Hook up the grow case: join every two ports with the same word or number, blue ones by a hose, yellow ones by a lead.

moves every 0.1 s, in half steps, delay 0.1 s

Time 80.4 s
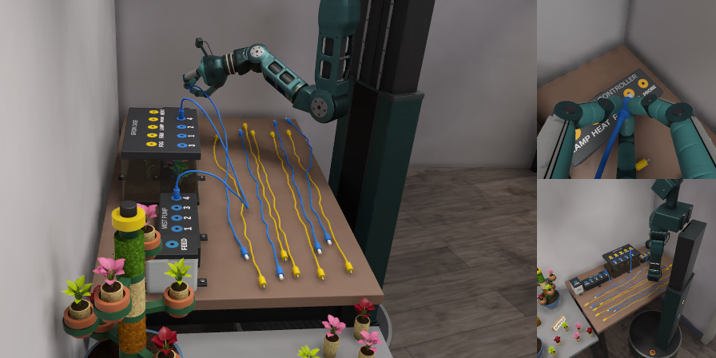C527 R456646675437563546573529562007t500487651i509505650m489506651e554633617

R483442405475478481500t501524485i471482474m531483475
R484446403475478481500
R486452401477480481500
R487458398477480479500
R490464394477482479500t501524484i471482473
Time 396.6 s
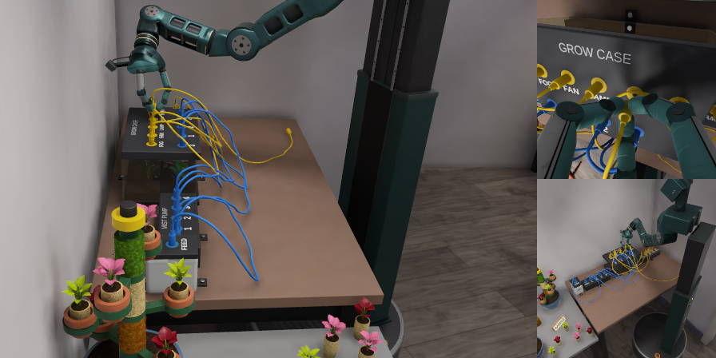C527 R437646620520593470533523592007t500489650i510506650m488507651e496602641

hold
hold
R498466498510500506500
R497432497517500513500
R496412491522498516500
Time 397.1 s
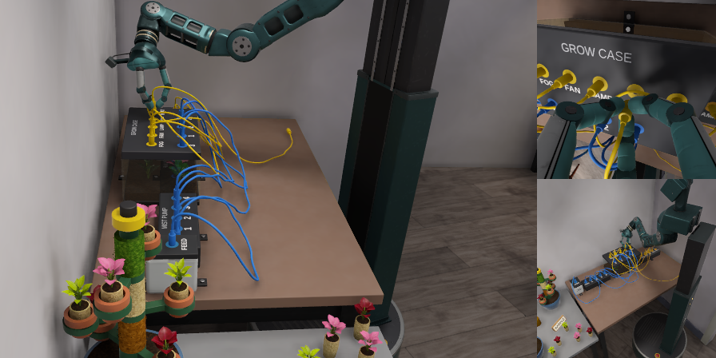C527 R436641620517595474532520593007t500489650i510506650m488507651e496602640

R496414484522498516500t500517490i477487483m525486482
R495428485i478487484m524486483
R493456487505500503500t500516491m523486484
R493494495
R498528500
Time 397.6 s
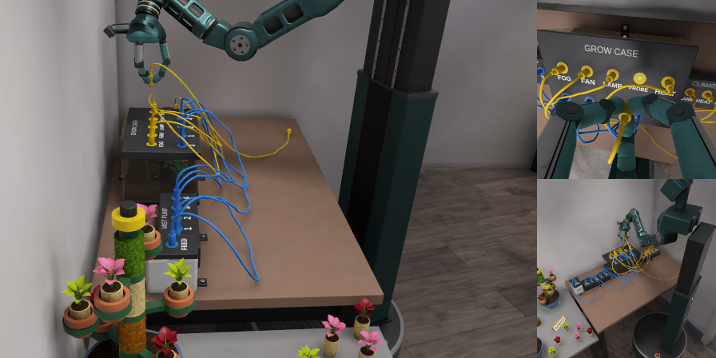C527 R435624617508599486530511595007t500489650i510506650m488507651e494601636

R505554505
R508566506
R510568510
R508564510
R506550509
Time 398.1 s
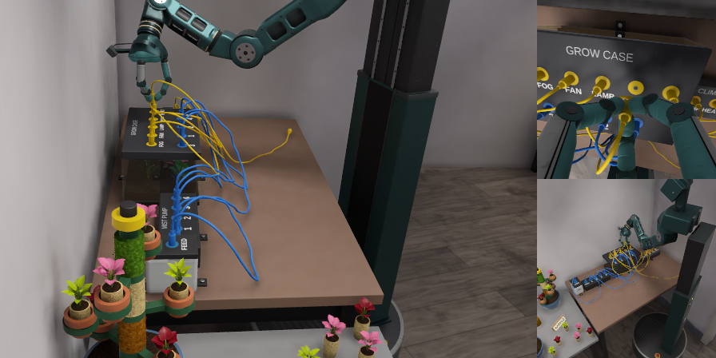C527 R436639619508599485530511595007t500489650i510506650m488507651e498605636

R505538505
R502520502
hold
hold
R500500500
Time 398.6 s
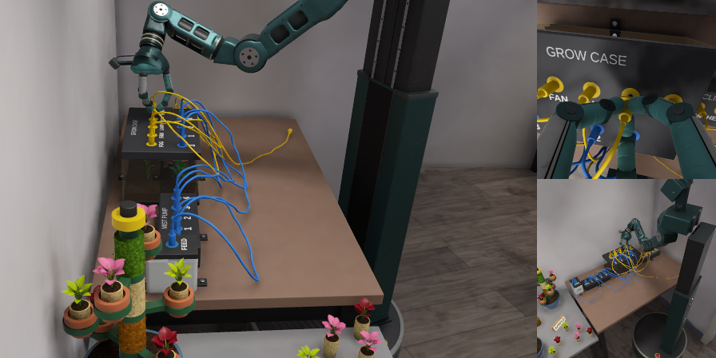C527 R437646620508599485530512595007t500489650i510506650m488507651e501608636

hold
R500490500
R504460501497500505500
R506434501496500511500
R507422503497500515500t500517490m524486483
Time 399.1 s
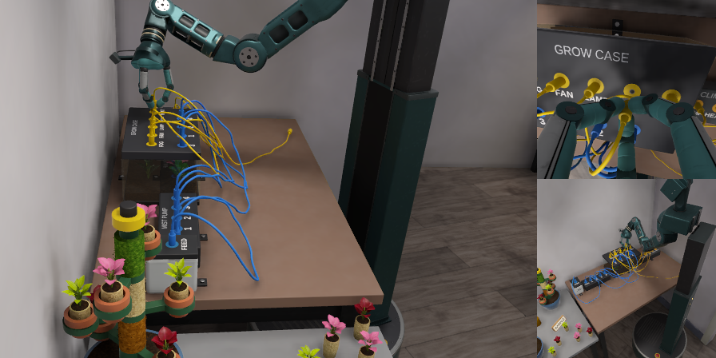C527 R437641620506599484530513594007t500489650i510506650m488507651e501608636

R502424500498500517500t500520488i475485480m527484479
R487440499498500519500t500522486i472484477m530482476
R474464495498500517500t500523485i470483475m532482474
R466490495497500513500t500517490i477487483m525485482
R468506495498500511500t500516491i479488485m523486484
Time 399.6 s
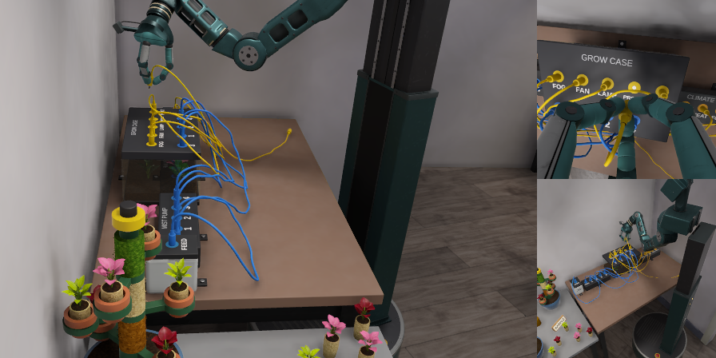C527 R434626620490598482528520594007t500489650i510505650m488507651e500608637

R481508498
hold
hold
R496520493499500504500
R493542485499500506500
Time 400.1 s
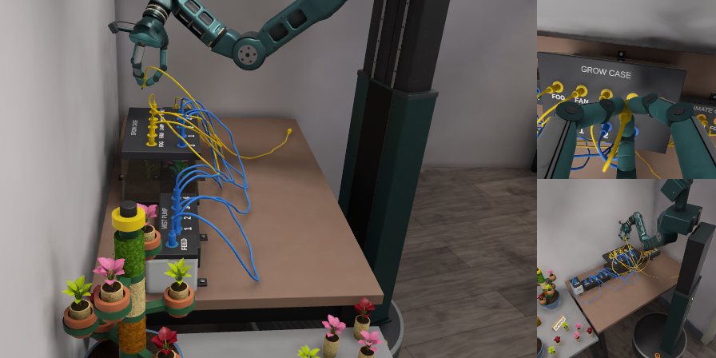C527 R430627619487597482527521594007t500489650i510506650m488507651e500607637

R495560487499500504500
R498564492
R502562498500500498500
R506554501500500492500
R514538507503500485500
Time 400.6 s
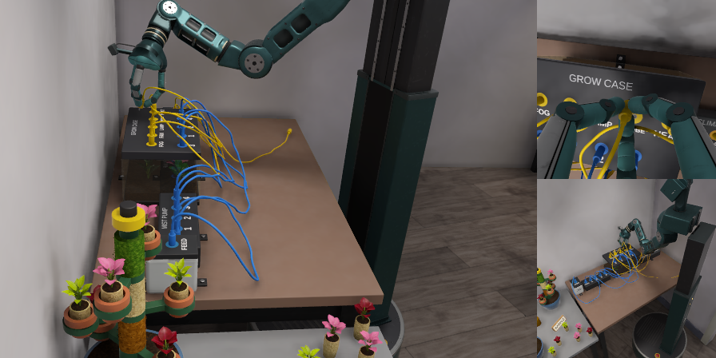C527 R429642617485597481526522594007t500489650i510506650m488507651e504612635

R521520510504500481500
R523506509503500477500
R521500510503500477500
R516498509503500479500
R514498507502500483500
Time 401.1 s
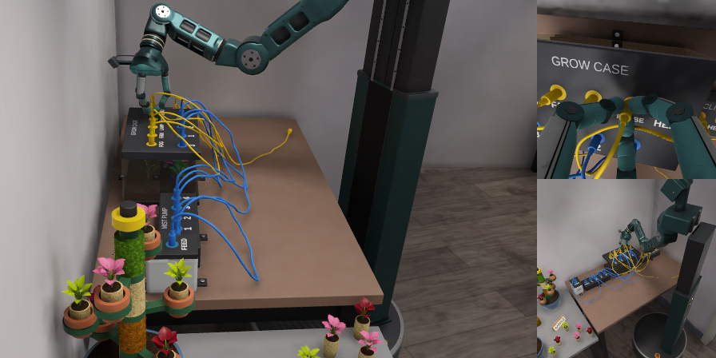C527 R435646619503599484530515594007t500489650i510506650m488507651e502609636

R509496504
hold
hold
hold
R498504500t500518489i476486482m526485481
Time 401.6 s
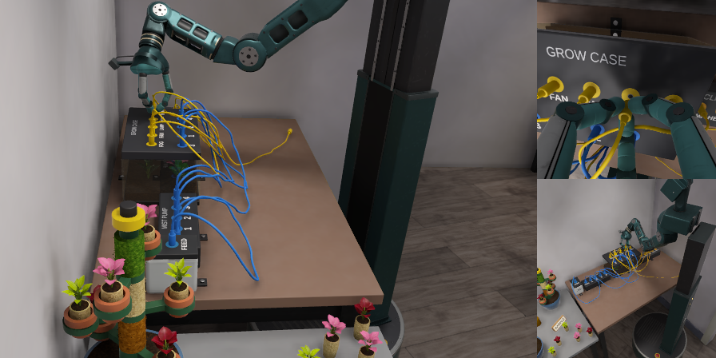C527 R437646620509598484531512594007t500489650i510506650m488507651e500608636

R496510499t500519489
R498510500m527485480
R504508499
R506506499
R506508499
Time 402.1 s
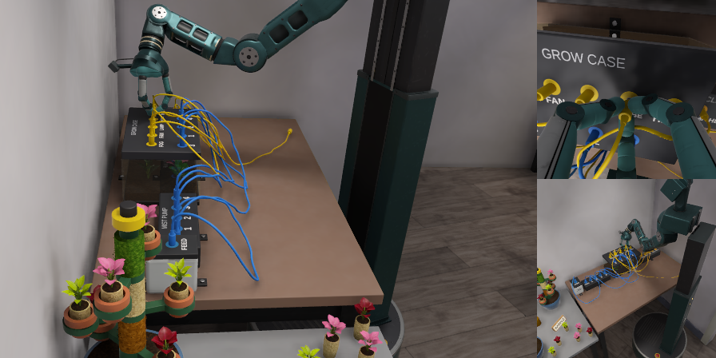C527 R437648620509598485530512594007t500489650i510506650m488507651e500608636

R502512500
R502516500502500500500t500520487i474485479m528484478
R502522500t500523485i471483476m532482475
R503528497504500499500t500526482i468481471m534480470
R505528497t500527481i467481469m536479468
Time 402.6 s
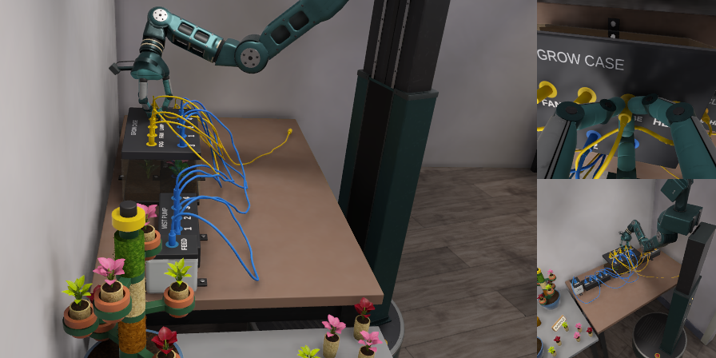C527 R437650620508599485530512595007t500489650i509505650m488507651e501609636

R506526499502500500500
R506528499i467481470
R506526499
R504514499
R504500499
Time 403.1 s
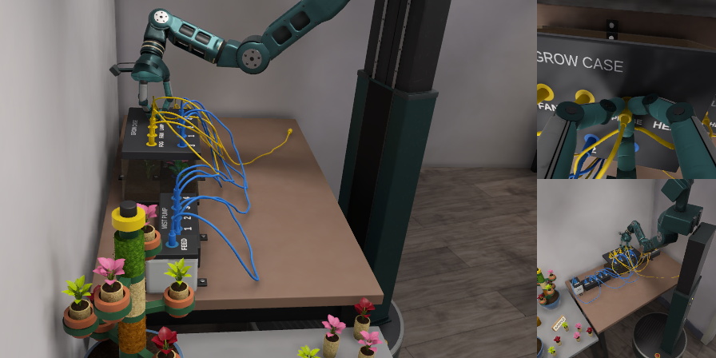C527 R436651620506599486530511595006t500489650i509505650m488507650e502609636

R504498499
hold
hold
Rt500523484i470483474m532481473
Rt500510493i484491488m519489487
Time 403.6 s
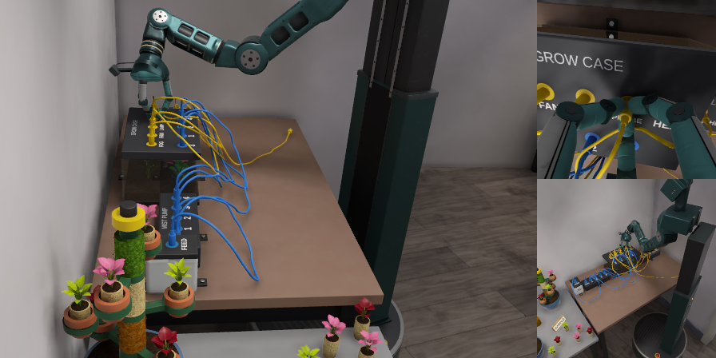C527 R437650620508599487531510595006t500489650i509505650m488507651e502609635

Rt500494501i502501500m500500499
Rt500489503i510506503m492504502
Rt500488503i510506503m491505502
Rt500492502i510506502m491505502
Rt500498500i506503501m494504501
hold
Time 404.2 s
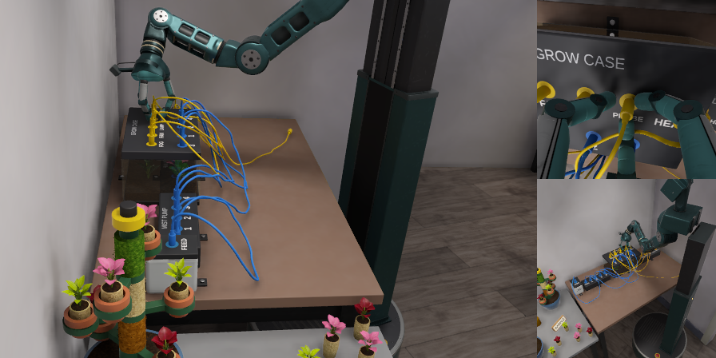C527 R437650620508599487530510595027t500477653i518510652m481511652e502609635

R498494502t500495500i509505502m492505501
R498480500t500489500i516509501m487508500
R500462500t500485500i518510500m482511499
R500446500i509505500m484509498
R500430500i502501500m496503500
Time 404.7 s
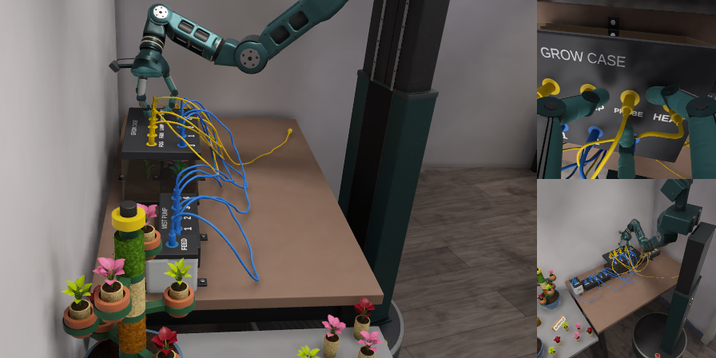C527 R437646620508599487530510595055t500467653i532518653m467519653e501609636

R500418500m503499500
R499428515503500505500m505497501
R495460540511502512500
R492488565519504520500m502499500
R489506580524504525500
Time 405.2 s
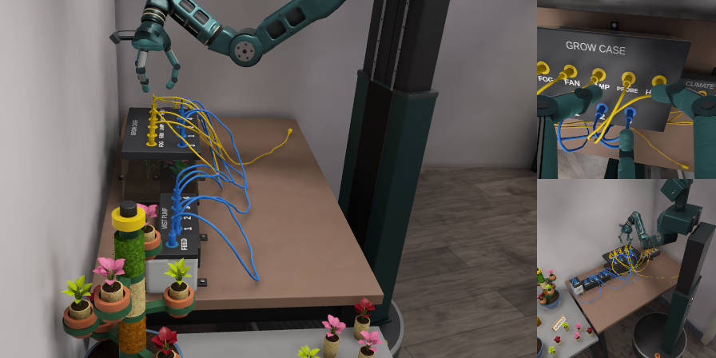C527 R436630624503599490531509595063t500461652i534520653m465520653e497605637

R489512587528502526500t500505500i495497500m505497500
R491514586532500524500t500511500i490494500m509495500
R495512585534500523500t500512500i489494500m510494500
R498512582535498521500t500512500i489494500m511494500
R504510581537498518500t500504499i494497498m506497498
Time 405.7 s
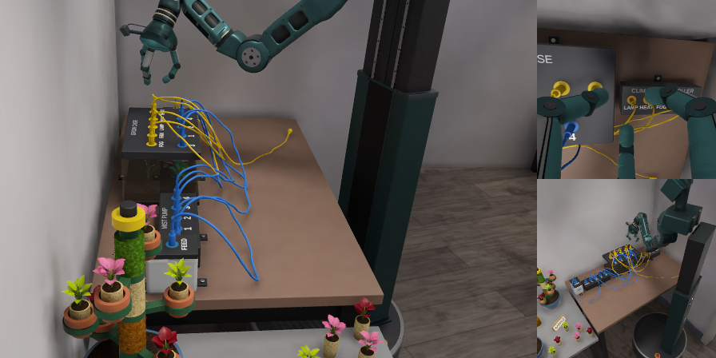C527 R433632646481597515532492594044t500471652i526515653m473516653e504610641

R508506580536496516500t500514494i481489491m518489491
R511506577538494512500t500502500i498499500m503498500
R515504575539494510500t500508497i491495496m509495496
R518502570539492508500t500495503i507504504m494504504
R521500567540490503500m495503503
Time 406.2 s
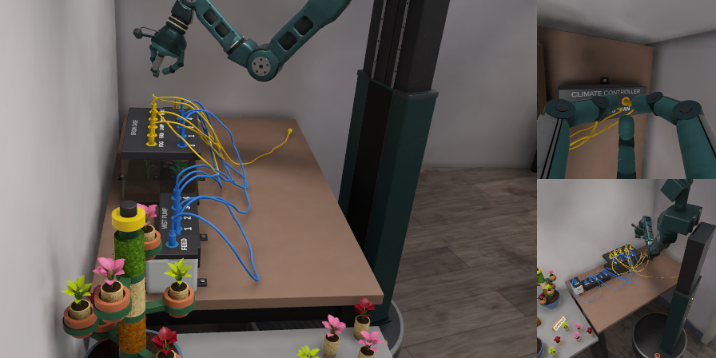C527 R434634668467584544531466589017t500482650i514508650m485508649e511616642

R524500562539490501500
R527498557539490499500
R530498553538488496500
R531496548537488492500
R532498544537486490500
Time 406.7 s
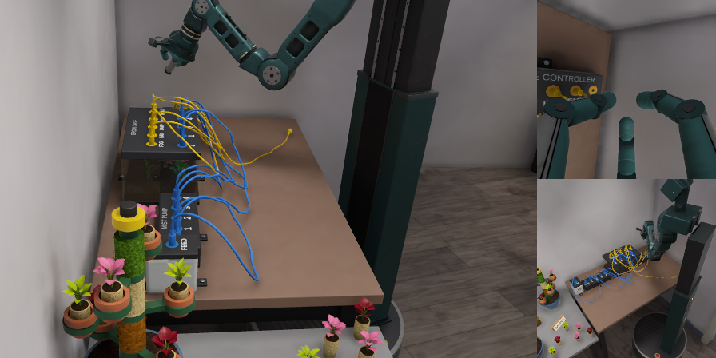C527 R441633684460564566523438575027t500478652i519511652m481511652e519622642

R531498538536486488500
R532498534536486486500
R531498530533486484500
R532500526531484481500
R531502522530484479500
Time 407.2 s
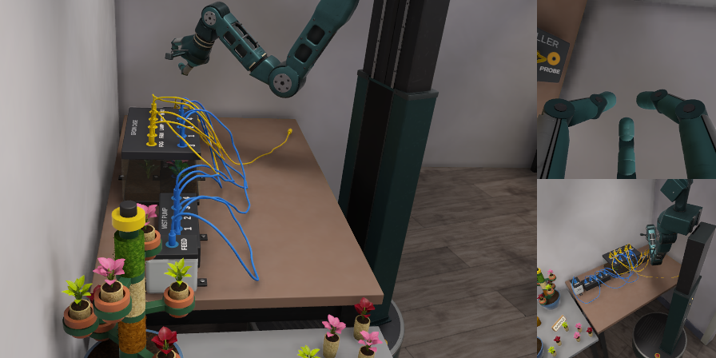C527 R449632695457545578507415553027t500478652i519511652m481511652e527626640

R533504517530486477500
R532504515528486477500
R531506511527484475500
R531508509525484474500
R530510506524484472500
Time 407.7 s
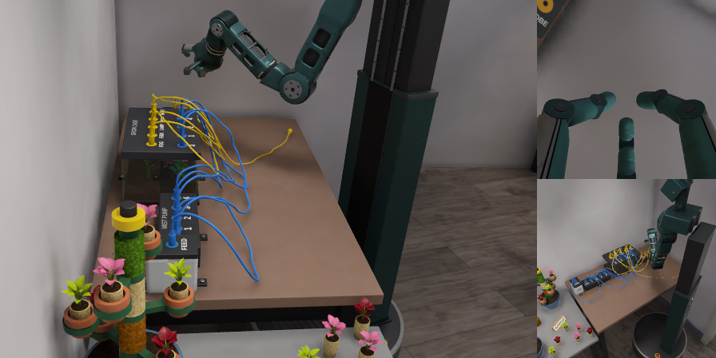C527 R457632700453533582482406528027t500478652i519511652m481511652e535629637

R530512504522484470500
R529514502520486469500
R529514502520486469500
R531516499519484467500
R530516497517484467500
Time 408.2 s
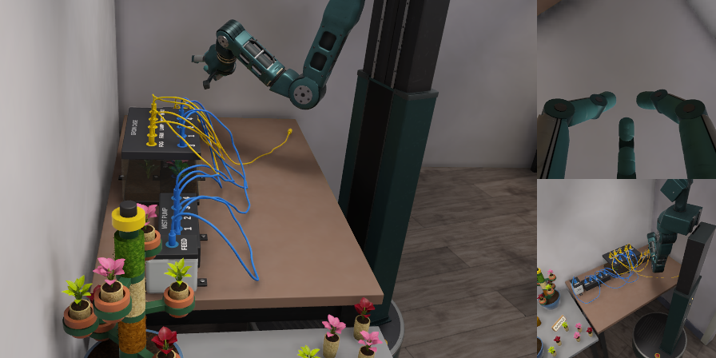C527 R464635701449530581455411505027t500478652i519511652m481511652e541631635

R530518497515486468500
R530520495515486466500
R532522495513486464500
R531522493513486464500
R531524493513486464500
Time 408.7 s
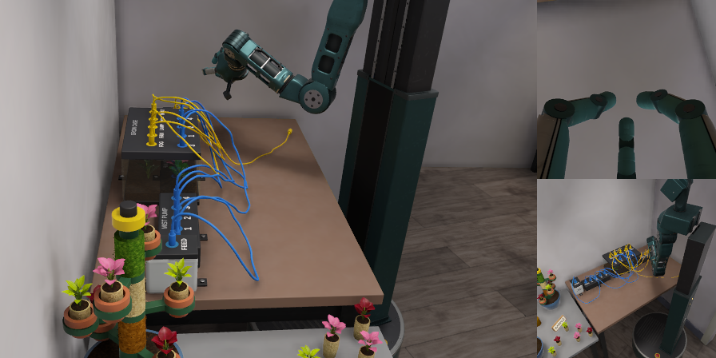C527 R472640700448534578433427487027t500478652i519511652m481511652e548633632

R531524493511488465500
R533524493509488465500
R533524493508488463500
R535526492508488463500
R537526492508488463500
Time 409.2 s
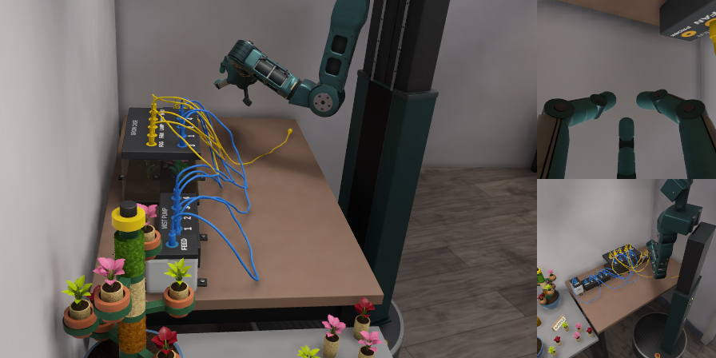C527 R481647698451544576415456470027t500478652i519511652m481511652e554633630

R537526492508488461500
R537524492506490462500
R539524491506490462500
R539524491506490462500
R539524491504490462500
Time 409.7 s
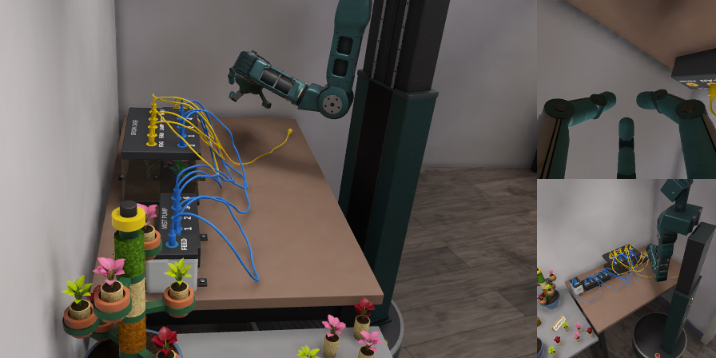C527 R491654696460554574409489459027t500478652i519511652m481511652e560634628

R541524491504492462500
R541524491504492462500
R541524491503492460500
R543522490503492460500
R543520490503492460500
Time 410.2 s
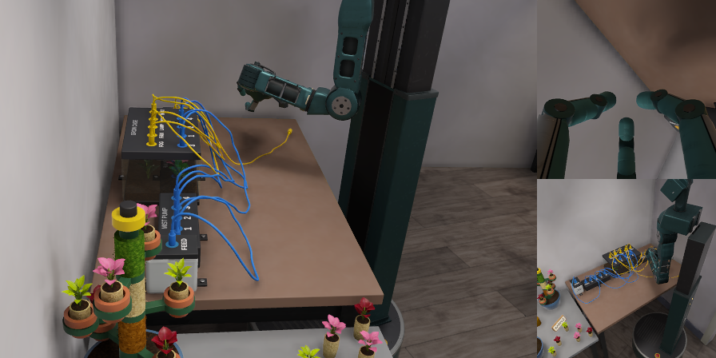C527 R502660694474563574415522452027t500478652i519511652m481511652e566633626

R543520492503492460500
R543520492504494462500
R543520492504494462500
R543518492503494460500
R544518494503494460500
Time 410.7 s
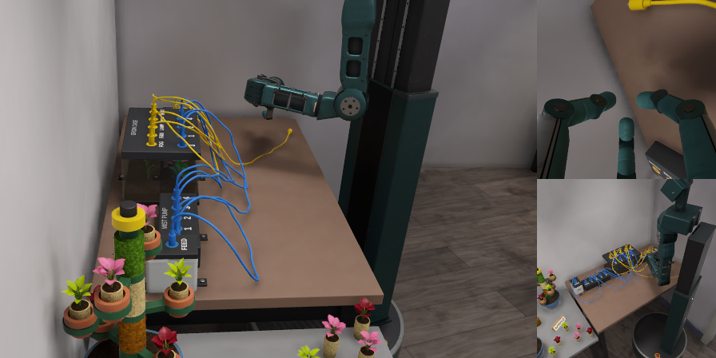C527 R514666692492566575431551448027t500478652i519511652m481511652e571633625

R544518494503496460500
R544518494503496460500
R542520495503496460500
R542522495503496460500
R540526497506496462500
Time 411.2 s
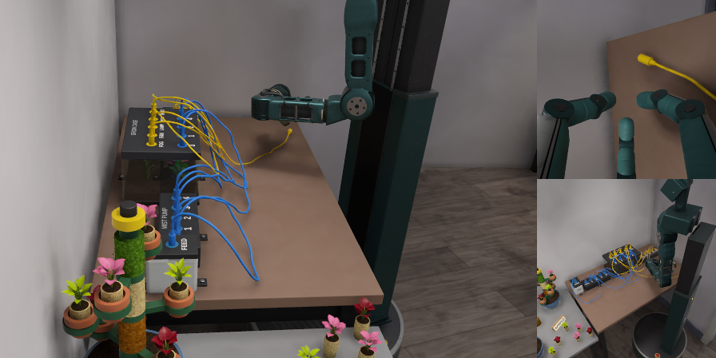C527 R526670690513562577457573448027t500478652i519511652m481511652e575632625

R539532499504494464500
R531538503504496470500
R522538505501498479500
R512532508502498489500
R505520505
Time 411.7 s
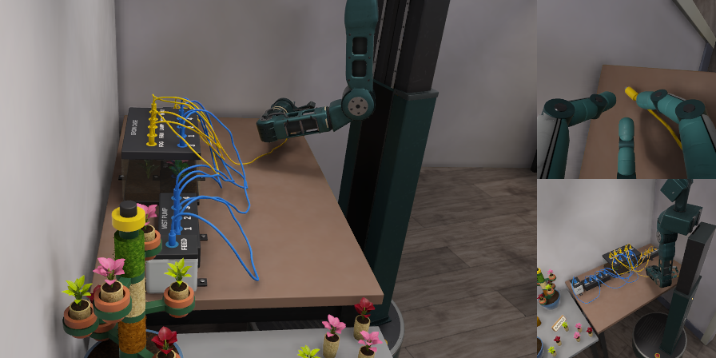C527 R536679691527554580481584450027t500478652i519511652m481511652e575632625

hold
hold
hold
R501504514
R500510529
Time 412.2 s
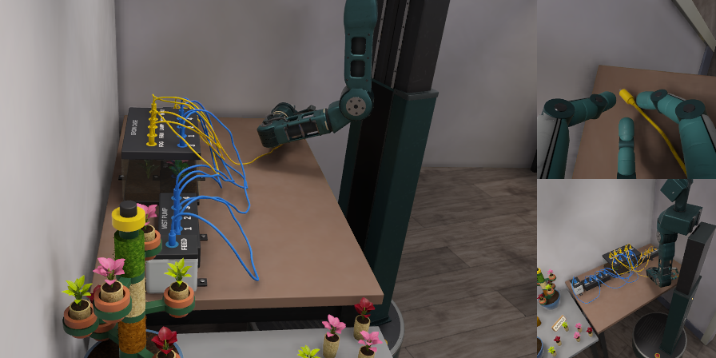C527 R536681691527553581483585450027t500478652i519511652m481511652e574633625

R500512535500498498500
R501512533
R502516528
R503520524
R504520516
